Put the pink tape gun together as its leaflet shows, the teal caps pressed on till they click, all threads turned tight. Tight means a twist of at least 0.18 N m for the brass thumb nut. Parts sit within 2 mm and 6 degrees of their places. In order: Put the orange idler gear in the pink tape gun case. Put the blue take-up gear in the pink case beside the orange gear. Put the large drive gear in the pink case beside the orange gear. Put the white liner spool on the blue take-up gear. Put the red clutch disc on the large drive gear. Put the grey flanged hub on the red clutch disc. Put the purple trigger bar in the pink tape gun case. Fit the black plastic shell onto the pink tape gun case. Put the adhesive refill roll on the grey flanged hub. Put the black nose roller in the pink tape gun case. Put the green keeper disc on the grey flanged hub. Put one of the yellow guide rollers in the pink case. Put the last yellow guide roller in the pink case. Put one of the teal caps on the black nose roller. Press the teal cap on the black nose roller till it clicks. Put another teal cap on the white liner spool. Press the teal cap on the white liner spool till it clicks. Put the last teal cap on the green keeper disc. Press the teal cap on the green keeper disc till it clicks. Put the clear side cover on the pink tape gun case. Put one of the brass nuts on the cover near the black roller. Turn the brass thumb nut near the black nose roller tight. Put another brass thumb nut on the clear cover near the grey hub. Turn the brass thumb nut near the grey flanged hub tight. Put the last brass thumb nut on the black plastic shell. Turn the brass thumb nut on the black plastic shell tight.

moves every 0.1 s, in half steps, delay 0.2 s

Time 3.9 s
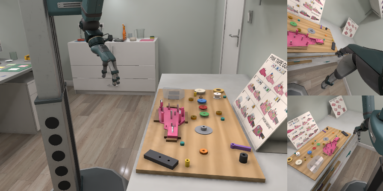C521 R463568479500600500556500417096t515488623i521606624m504606625e467438466

hold
B500500497
B500500490
B499500479
B499500467
B499500457
R499500498 B498500448
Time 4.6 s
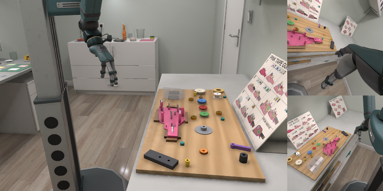C521 R461568477500600500552500415096t515488623i521606624m504606625e465438464

B498500440
B498500433
B498500428
B497500423
B497500420
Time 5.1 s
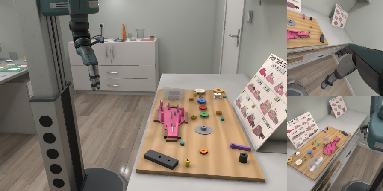C521 R447568466500600500533500406096t515488623i521606624m504606625e450438454

R498500501 B498500418
B498500419
B497500420
B497500423
B498500426
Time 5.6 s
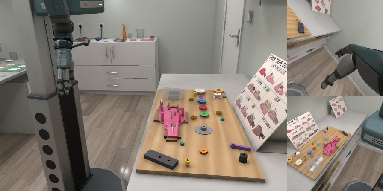C521 R425568457500600500504500400096t515488623i521606624m504606625e425438444

B498500433
B498500440
B498500449
B499500457
B499500467
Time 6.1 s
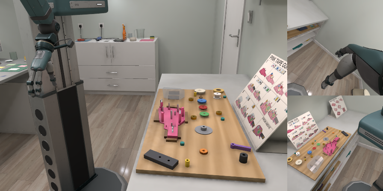C521 R405568455500600500479500402096t515488623i521606624m504606625e400438442

B499500478
R502500499 B499500489
B503500503
B510500521
B519501540
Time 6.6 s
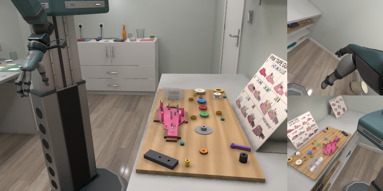C521 R398568455500600500470500404096t515488623i521606624m504606625e390438444

R505500497 B526501554
B530502559
B528501556
B521501544
B512501525
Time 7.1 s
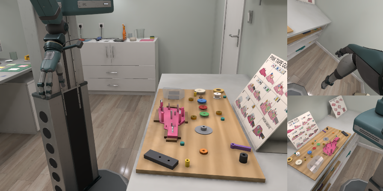C521 R421568449501600500487500401096t515488623i521606624m504606625e412438437

hold
R496500502
R498500501
hold
hold
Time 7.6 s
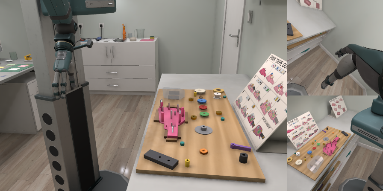C521 R429568448501600500493500400096t515488623i521606624m504606625e425438434

hold
Ri499500500m500493500
Ri497500500m500467494
Ri495500500m501444473
Ri495500500m502448456
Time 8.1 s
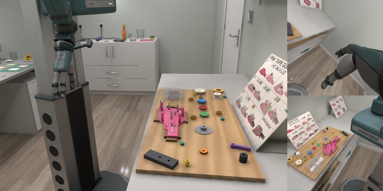C521 R429568448500600500493500400096t515488623i521606624m504602625e424438434

Rm502470460
Rm501491477
Rm500497491
Rm500499494
Rt500501501i500498501
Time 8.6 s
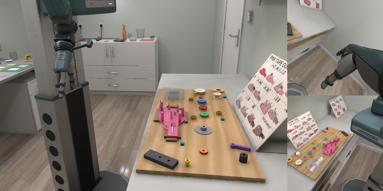C521 R429568448500600500493500400072t515488623i515605624m506544579e424438434

R518502496501490502500t500512501i500483499
R543504488500476504500t500513501
R573506481498462505500t500513501i500487496
R597508476497452508500t500508499i501487483
R609510473495448509500i501488485
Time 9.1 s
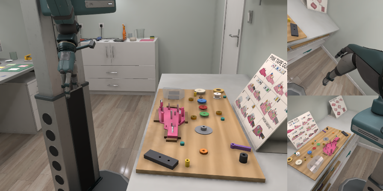C521 R435569446498600500504500400052t515499626i515589623m506543574e429437434

R611510474495448509500t500506494i501490488
R612508475494452507500t501511486i501493496
R614508475494454507500t500511483
R614510475494458507500t500510487i500496500
R614510475494460507500t501509493
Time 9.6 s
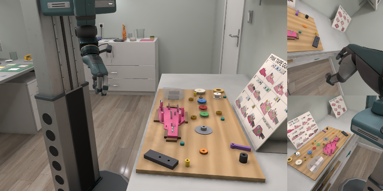C521 R462571439492599493548498412031t516512616i517573607m506543574e457435440

R612508475494462507500t499500501i500497500
R612508475494464505500t500506499i501492497m500500497
R612510475494468505500t500503499i500501500m500501500
R612510475492468506500i500498500m500501500
R611508476491470504500i499504502
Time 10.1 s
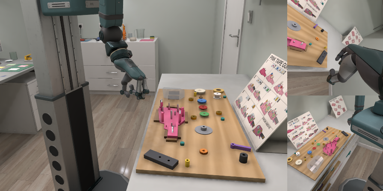C521 R491574431489598484576498435019t516521607i518566606m506543573e475434449

R611508476491472504500m500500501
R611510476492472506500
R611510476492474506500i500501500
R611510476491476504500
R611508476490476502500
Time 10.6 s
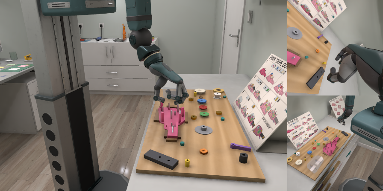C521 R520577424488596474591499458019t516523606i517570608m506544574e487438457

R597506480493480503500
R577506485495484503500
R549504492496490500500
R521500497497496499500
hold
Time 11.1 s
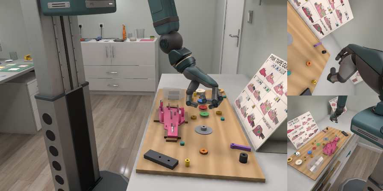C521 R545579418490594466597501475019t516523606i517570608m506544574e494446462

hold
hold
hold
R500502500
R500510500e500510500
R500522500e500522500
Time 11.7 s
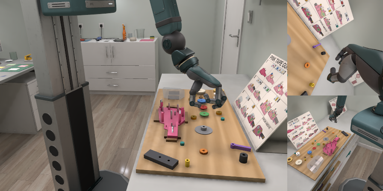C521 R546578418491593465597500475019t516523606i517570608m506544574e495447463

R500534500e500534500
R500546500e500544500
R498552501e502552499
R500548500e500548500
R500544500e500544500
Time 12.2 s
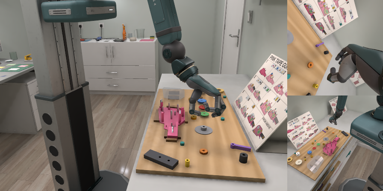C521 R546587418491593465597500475019t516523606i517570608m506544574e495454462

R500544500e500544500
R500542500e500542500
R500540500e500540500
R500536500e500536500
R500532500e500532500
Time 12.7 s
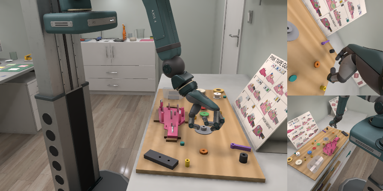C521 R546599418491593465597500475019t516523606i517570608m506544574e495467462

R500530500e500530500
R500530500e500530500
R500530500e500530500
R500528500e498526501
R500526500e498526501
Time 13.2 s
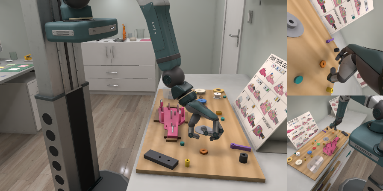C521 R546608418491593465597500475019t516523606i517570608m506544574e495476462

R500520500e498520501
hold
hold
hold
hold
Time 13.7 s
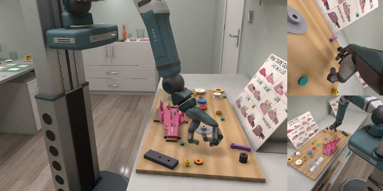C521 R546612418491593465597500475019t516523606i517570608m506544574e495481463

hold
R491498486500504500500
R481494469500506500500
R472490451500510500500
R469490444500512500500
R475500452500510500500
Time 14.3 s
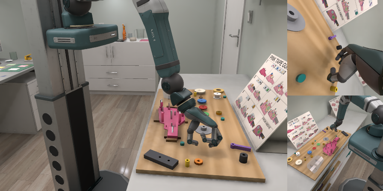C521 R544612415490593465596500473019t516523606i517570608m506544574e493481461

R483510468
R490510485500502500500
R495504494
hold
R500500500500500500500
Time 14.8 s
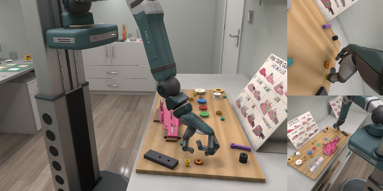C521 R539612405488593466594500466019t516523606i517570608m506544574e490482457

R500502500
R500514500
R499528498
R499532498
R500526500
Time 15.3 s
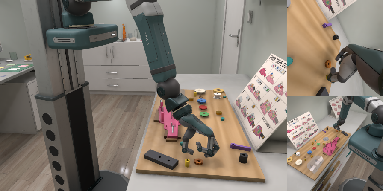C521 R539614405488593466594500466019t516523606i517570608m506544574e490484456

R501522502
R500520500
R500514500
hold
Ri500501501
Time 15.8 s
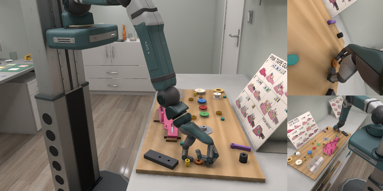C521 R539620404488593466594500466018t516523606i517570607m506544574e490490456

hold
Rt501504500i500496501
hold
hold
Rt501503500i501495500
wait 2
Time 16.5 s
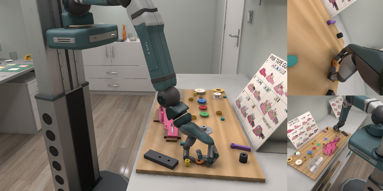C521 R539620404488593466594499466014t517527606i517568607m506544574e490491456

Rt499497500i500495500
Rt499498500i500499500
Rt500502499i501497499m500500498
Rt501506498i501495498m500500497
R496504502t501507498i501493498
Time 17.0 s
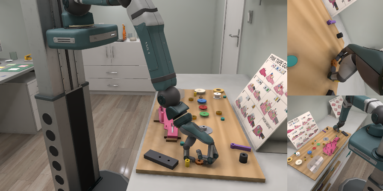C521 R539620404488593466594499466013t517526606i517565607m506544574e490491456

R497492504m500500497
R495478509t500505499m500500497
R496462533500496500500m500500497
R494458563500492500500t500503499i500497499m500500497
R493464588500488500500t500502499m500500497
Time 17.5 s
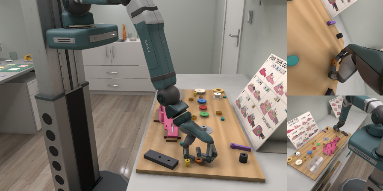C521 R539618405488593466594500466010t518529606i518564607m506544570e490488456

R493474601500486500500t500503499m500500497
R490480604500484500500i501496498m500500497
R491480606501484502500t500504498i501495498m500500497
R491480606501484502500t500505498i501494498m500501498
R493480607500482500500t500506497m500501498
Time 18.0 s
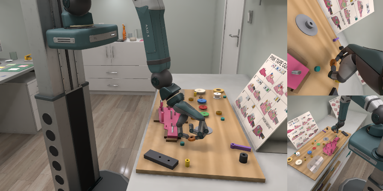C521 R537610427492593464597499477009t517530606i518564607m506544566e494474464

R493480607500482500500
R493480607501480502500t501507497i501492497
R493480607501480502500
R493482607502478499500
R492488610502478499500
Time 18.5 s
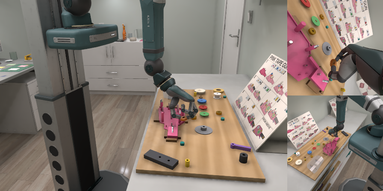C521 R534604455497593464600500493010t517530606i518564608m506545563e500466477

R492498608500476500500
R493520601501476502500
R495542591501478502500
R496552562502486499500t500506497i501494497
R498550532502492499500t500504498i501496498
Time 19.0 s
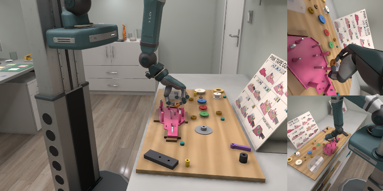C521 R532603483505593464599500514010t517530607i518564608m506545563e506464492

R500532513t500503499
Rm500500501
R501500502500500500500m500500502
Rt500503498
hold
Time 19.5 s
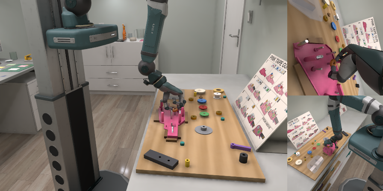C521 R531613491507593465598500521010t517529607i518564608m506545563e511474497

R502500499497496504500
R502500499494490507500
R503500501491484513500
R503500501489480519500
R503500501490482516500
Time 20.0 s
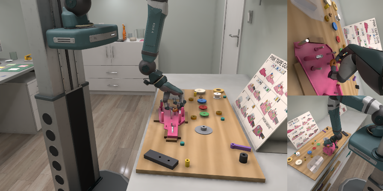C521 R532613491506593463597503525010t517529607i518563607m506545565e511474498

R503500501493486512500
R502506499
R500512500499498503500
R500522500
R500526500
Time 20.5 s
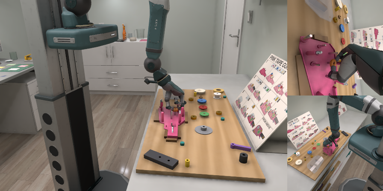C521 R532613491501590457591517537010t517529607i518563607m506545565e510471499

R500518500
R500506500
hold
hold
Ri500498499
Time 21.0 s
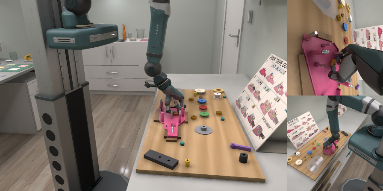C521 R532617491501590457591517537010t517529607i518563607m506545565e511475499

Rt500501500i500499500
Rt500499500i500501500
Rt500496500i500503500
Ri500504500
Rm500500502
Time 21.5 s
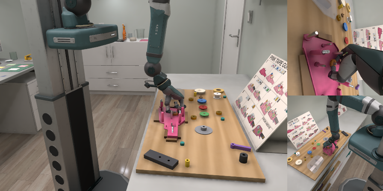C521 R532618491501590457591517537011t517529607i518564608m506545565e511476499

Rm500499505
Rm500500506
R500498500m500500506
R500486500m500500505
R504474505502500499500
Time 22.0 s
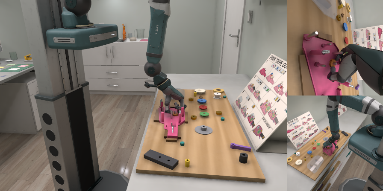C521 R532618491501590457591517537015t517526607i518568608m506544570e511476499

R522464518507504497500
R540460534514510496500
R554460548518512496500
R554466549518512496500
R540492537514510496500
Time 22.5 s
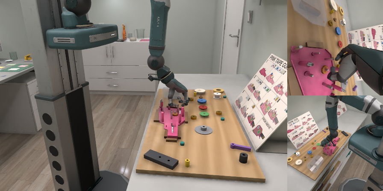C521 R538610496501593463593513533015t517526607i518568608m506544574e510469502

R523516520508506498500
R509520509
hold
hold
R498500501
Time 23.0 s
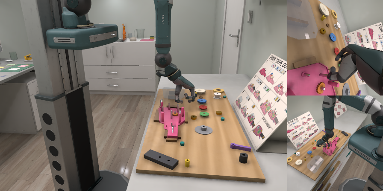C521 R545610503500596471595509529015t517526607i518568608m506544574e511468508

hold
hold
Rt500500501i499501502m500500501
Rt501494509i499509511m500500512
Rt500482516i501523517m499510532
Rt499470516i505532514m499539547
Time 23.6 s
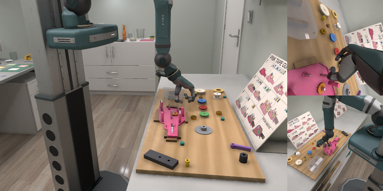C521 R545610503500596471595509529016t517526607i518568608m506544574e511468508

Rt497470509i504525506m501560539
Rt495472502i505512501m501546520
Rt496472496i504505498m501527502
Rt494467492m501512499
Rt494463490i501503499
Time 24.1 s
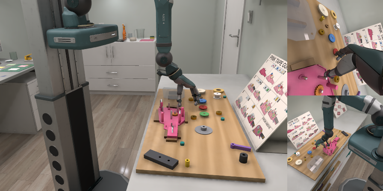C521 R547609503500596470595508529071t520513628i521602625m506595626e510467508

Rt493467492i500499501m500497500
R489496505503500501500t495493497i500483501m500488500
R495480513504502500500t495497497i500484501m500488500
R517476532511506499500t496499498m500488500
R547482553516512497500t498504499i500490500m500488500
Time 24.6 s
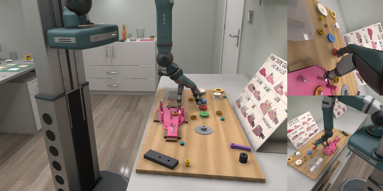C521 R547608503500596471596508528076t519510627i524601626m506600625e510467508

R566496564521516497500t499502500i500495500m500488500
R569500565522518496500t500503500i500495500m500495500
R565502562522520496500t500503500i500496500m500495500
R561502559523520498500t500502500i500499500m500499500
R550508549519516498500t500499500i500499500
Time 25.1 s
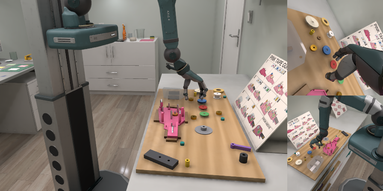C521 R558605516500599486598503517057t515511624i524584625m506583625e510466515

R534516535513510498500t500502500i500498500m500498500
R517516516506506499500t500501500i500499500m500499500
Rt500503500i500499500m500498500
Rt500501500i500499500
hold
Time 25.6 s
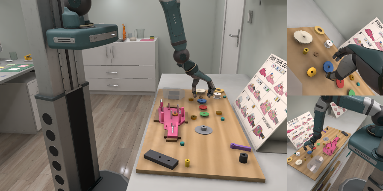C521 R570608527499600500600501505052t515513624i524581625m506580625e512472521

R500500500t500499500
hold
R500504500
R500518500
R502530499m500501500
R502532499
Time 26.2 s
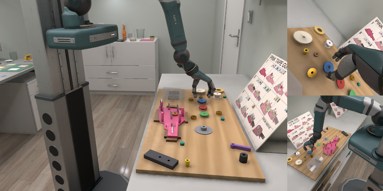C521 R570609527500600500600500505051t515514624i524580625m506579625e512473521

R499524498
R499512498
hold
R500500500
hold
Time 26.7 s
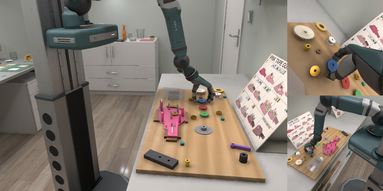C521 R570615527500600500600500505052t515514624i524580626m506580625e514479521

hold
Rt500502500i500498500m500498500
Rt500505500i500495500m500495500
Ri500495500
Rt500505500i500495500m500495500
Rt500504500i500495500m500495500
Rt500504500i500495500m500495500
Rt500504500i500495500m500495500
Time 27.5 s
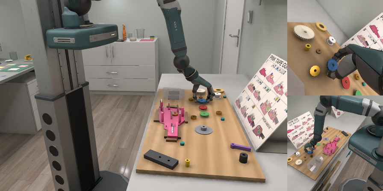C521 R570615527500600500600500505042t515518625i524575626m506575625e514479521

Rt500502500i500499500m500499500
Rt500507499i500497499m500498499
Rt501513497i499495498m500496498
Rt501514497m500494498
R500490500t501514497i499493499m500493498
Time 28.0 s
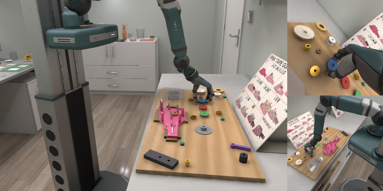C521 R570615527500600500600500505037t515520625i524572625m506572625e514479521

R499476498
R482468486500502500500
R459468469500506500500
R440474453500510500500
R429480443500512500500
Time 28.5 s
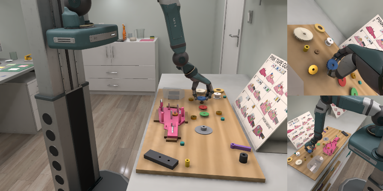C521 R567610525500600500600500504036t515521624i524572626m506572625e513474520

R422482439500514500500
R420482438500516500500
R420484438500516500500
R422484438500516500500
R435494447499514503500
